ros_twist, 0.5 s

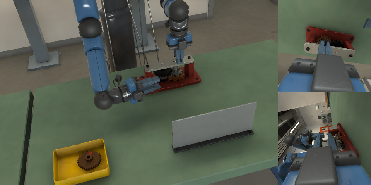R 478 -122 109, 13 99 0, 0 0 -100, 24. L 432 25 135, 0 0 -100, -29 -96 0, 5. Base. Camera 1275 -585 807, -70 34 -63, 50 86 -10

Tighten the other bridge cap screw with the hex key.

right_twist: {linear: {x: 0.000, y: 0.000, z: 0.000}, angular: {x: 0.00, y: 0.00, z: 0.00}}
right_gripper: {position: 0.024}
left_twist: {linear: {x: -0.047, y: -0.071, z: 0.001}, angular: {x: -0.01, y: 0.00, z: 1.66}}
left_gripper: {position: 0.000}
cmd_vel: {linear: {x: 0.000, y: 0.000}, angular: {z: 0.000}}
